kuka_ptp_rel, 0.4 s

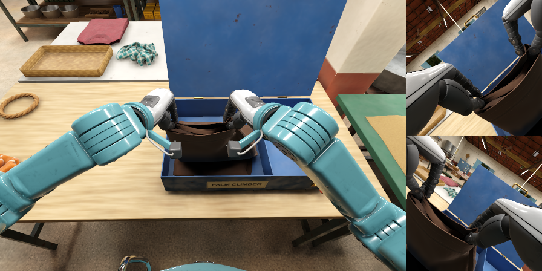R joints 30 22 -41 135 7 -88 46, 436 -63 310, 30 23 -93, 93 16 34, 0, tips 15 38 125, 22 50 126, 6 51 126. L joints 42 30 -54 136 8 -93 58, 438 77 312, 33 -12 -94, -93 14 -34, 0, tips 16 -36 124, 22 -49 125, 3 -47 122. Torso joints 424. Base. Head 0 52. Camera 109 0 674, 61 0 -79, 0 -100 0

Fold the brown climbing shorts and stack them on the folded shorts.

R: PTP_REL {A1 -4.65, A2 1.36, A3 -2.23, A4 1.60, A5 -4.26, A6 2.61, A7 1.23}
L: PTP_REL {A1 -4.14, A2 1.76, A3 -2.56, A4 1.87, A5 -4.68, A6 1.75, A7 1.67}
